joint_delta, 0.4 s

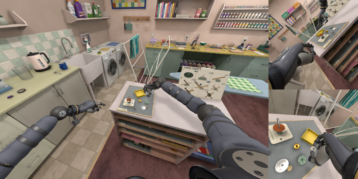R joints 50 44 -49 76 58 -55 18, 664 -301 74, -2 12 -99, 99 11 0, 9, tips 17 28 106, 18 61 108, 6 45 65, -10 41 59, -22 41 53. L joints 43 43 -52 95 80 -40 -25, 585 113 99, 20 -29 -94, -54 77 -35, 0, tips 33 -78 95, 29 -109 121, 6 -40 64, -9 -37 59, -22 -37 54. Torso joints 788. Base. Head -17 40. Camera 131 -25 629, 73 -23 -64, -29 -96 0

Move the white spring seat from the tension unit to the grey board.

R457496510416517575448497t500501499i500497498m500500500r500500500l500500500 L500500500500500500500500t500499500i500500501m500500500r500500500l500499500 B500500500 E501500
